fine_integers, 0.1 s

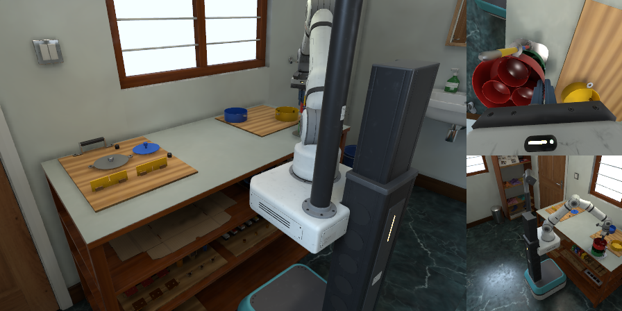R 473 -398 149, 0 0 -100, 93 38 0, 3. Base. Camera -453 713 541, 72 -54 -43, -60 -80 -1
47313,-39809,14860,-17524,-26055,35,292,0,0,0

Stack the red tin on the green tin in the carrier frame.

47251,-39754,12536,-17508,-26019,135,0,8,0,1
